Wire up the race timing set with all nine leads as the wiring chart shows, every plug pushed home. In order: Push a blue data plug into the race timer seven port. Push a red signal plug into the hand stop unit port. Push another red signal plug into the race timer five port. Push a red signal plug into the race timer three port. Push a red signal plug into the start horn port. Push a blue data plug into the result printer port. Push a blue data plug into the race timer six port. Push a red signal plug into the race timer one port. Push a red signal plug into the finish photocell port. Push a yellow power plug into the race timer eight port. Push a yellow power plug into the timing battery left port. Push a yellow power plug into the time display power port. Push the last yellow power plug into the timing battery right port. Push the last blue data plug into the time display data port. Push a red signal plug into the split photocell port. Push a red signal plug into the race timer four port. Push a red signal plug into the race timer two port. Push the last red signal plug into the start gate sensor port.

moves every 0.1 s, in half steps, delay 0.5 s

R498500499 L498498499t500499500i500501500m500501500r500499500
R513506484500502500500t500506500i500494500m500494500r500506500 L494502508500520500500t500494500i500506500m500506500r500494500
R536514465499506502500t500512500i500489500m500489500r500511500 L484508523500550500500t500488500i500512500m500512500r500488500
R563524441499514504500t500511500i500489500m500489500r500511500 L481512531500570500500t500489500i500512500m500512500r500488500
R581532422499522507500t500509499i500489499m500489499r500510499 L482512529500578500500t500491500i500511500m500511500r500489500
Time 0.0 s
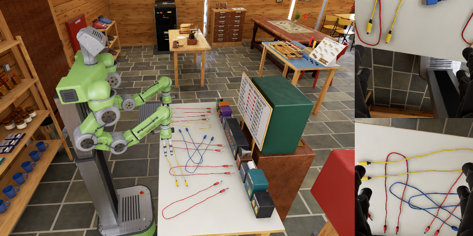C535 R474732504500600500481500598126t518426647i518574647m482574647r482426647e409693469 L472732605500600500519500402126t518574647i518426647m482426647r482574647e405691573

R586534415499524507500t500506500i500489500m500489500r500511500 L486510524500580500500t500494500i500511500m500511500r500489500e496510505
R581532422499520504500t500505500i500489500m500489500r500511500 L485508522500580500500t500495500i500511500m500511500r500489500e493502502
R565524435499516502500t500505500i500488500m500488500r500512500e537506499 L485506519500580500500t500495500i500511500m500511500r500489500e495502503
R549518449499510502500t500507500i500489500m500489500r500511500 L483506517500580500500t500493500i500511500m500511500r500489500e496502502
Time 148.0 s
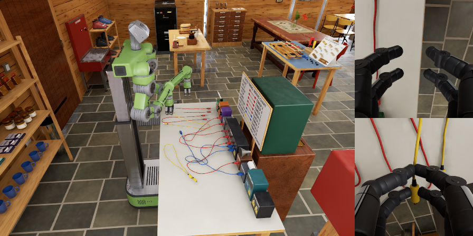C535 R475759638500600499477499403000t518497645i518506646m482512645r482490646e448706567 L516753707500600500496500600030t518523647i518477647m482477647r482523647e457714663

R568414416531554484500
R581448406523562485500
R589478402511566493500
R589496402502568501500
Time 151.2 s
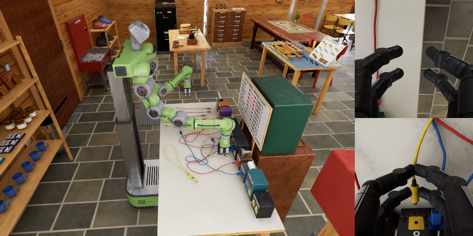C535 R568768519496600500496500600000t518497645i518506646m482512645r482490646e495705538 L516753706500600500496500600030t518523647i518477647m482477647r482523647e456714663

R536500503501504493500
R549498503501504493500
R542498503
R527498501
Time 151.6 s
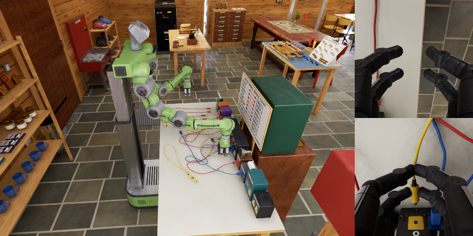C535 R568768520497600500496500600000t518497645i518506646m482512645r482490646e495706538 L516753706500600500496500600030t518523647i518477647m482477647r482523647e456714663

R514498501
R510500503
R507500503
hold
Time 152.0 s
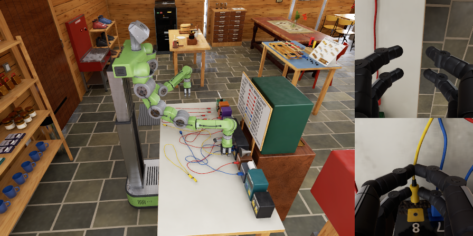C535 R575768520500600500498500600000t518497645i518506646m482512645r482490646e499704537 L516753706500600500496500600030t518523647i518477647m482477647r482523647e456714663

R504502501
hold
hold
R510500500
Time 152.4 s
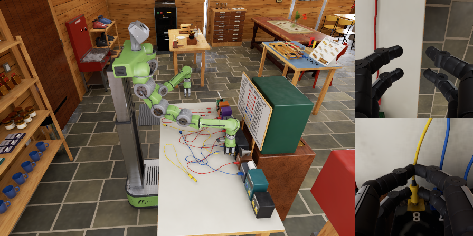C535 R579767520501600501498499600000t518497645i518506646m482511645r482489646e504700537 L515753706500600500496500600030t518523647i518477647m482477647r482523647e457714663

R517498501
R519496502
R522494502
R520494501
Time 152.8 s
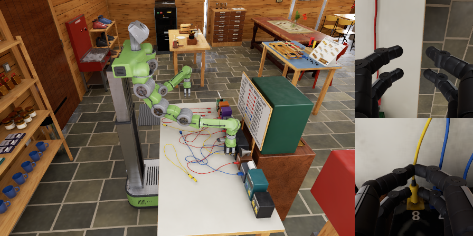C535 R580768520501600501498499600000t518497645i518506646m482511645r482489646e504700537 L515753706500600500496500600030t518523647i518477647m482477647r482523647e457714663

R520492501
R520494501
R520494501
hold
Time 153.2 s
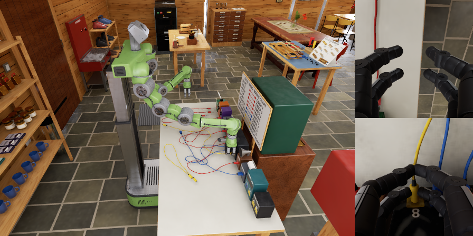C535 R581767520500600501498499600000t518497645i518506646m482511645r482489646e506698536 L515753706500600500496500600030t518523647i518477647m482477647r482523647e457714663

hold
R506496499
R494498501
R494498501
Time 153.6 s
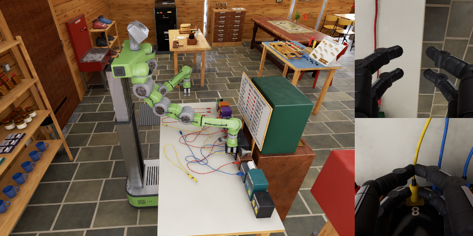C535 R581767520499600501499499600000t518497645i518506646m482512645r482489646e508697536 L515753706500600500496500600030t518523647i518477647m482477647r482523647e457714663

hold
hold
hold
Rt500530477m500456467r500545465
Rt500521486i500466476m500466479r500536477
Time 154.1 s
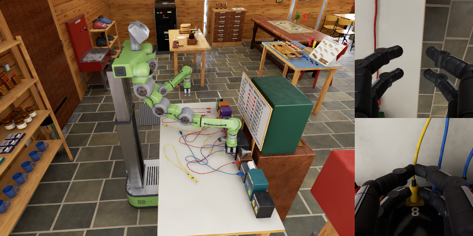C535 R581767520500600501498499600000t518497645i518506646m482511645r482489646e506698537 L516753706500600500496500600030t518523647i518477647m482477647r482523647e457714663

Rt500500496i500492493m500488494r500512493
Rt500485501i500512500m500507501r500493500
Rt500483502i500516501m500509502r500490501
Rt500484503i500518503m500511502r500490501
Rt500494501i500509502m500511502r500493501
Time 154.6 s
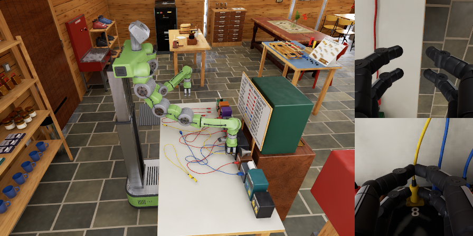C535 R581767520500600501498499600000t518497645i518506646m482511645r482489646e505699537 L516753706500600500496500600030t518523647i518477647m482477647r482523647e457714663

Ri500502500m500511501r500498500
Rm500511502
Rt500501500m500511502r500501500
Rm500511502
